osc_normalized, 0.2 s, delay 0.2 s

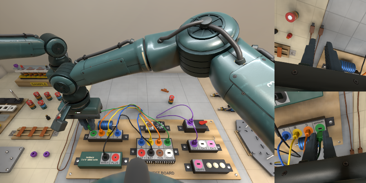R 373 166 886, 1 0 -100, 0 100 0, 12. L 508 256 909, 0 0 -100, 7 -100 0, 21. Base. Head 0 43. Camera 112 0 1295, 73 0 -68, 0 -100 0

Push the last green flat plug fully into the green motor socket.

[0.004, -0.005, -0.045, 0.000, 0.000, 0.000, 1.00, 0.000, 0.000, 0.000, 0.000, 0.000, 0.000, 0.62, 0.000, 0.000, 0.000, 0.000, 0.000]
